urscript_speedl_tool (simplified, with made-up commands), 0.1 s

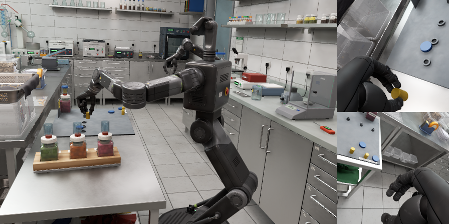R 28 282 2102, 0 100 0, -97 0 24, 30, tips 15 25 125, 24 69 126, 6 69 125, -10 40 66, -21 39 60. L -394 426 1491, 1 100 0, 90 -1 -43, 14, tips 15 -31 125, 24 -60 126, 7 -60 126, -10 -41 61, -22 -40 55. Base. Camera 585, 1 26 96, 100 -5 0

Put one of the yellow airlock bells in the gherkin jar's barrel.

right: speedl(in_tool([0.000, 0.000, 0.000, 0.00, 0.00, 0.00]), a=5)
right: rq_move(175)
right: set_thumb([0.000, 0.000, 0.000])
right: set_index([0.000, 0.000, 0.000])
right: set_middle([0.000, 0.000, 0.000])
right: set_ring([0.000, 0.000, 0.000])
right: set_little([0.000, 0.000, 0.000])
left: speedl(in_tool([-0.203, 0.039, -0.072, -0.07, 0.02, -0.14]), a=5)
left: rq_move(255)
left: set_thumb([0.000, 0.000, 0.000])
left: set_index([0.000, 0.000, 0.000])
left: set_middle([0.000, 0.000, 0.000])
left: set_ring([0.000, 0.000, 0.000])
left: set_little([0.000, 0.000, 0.000])
set_base([0.000, 0.000, 0.00])
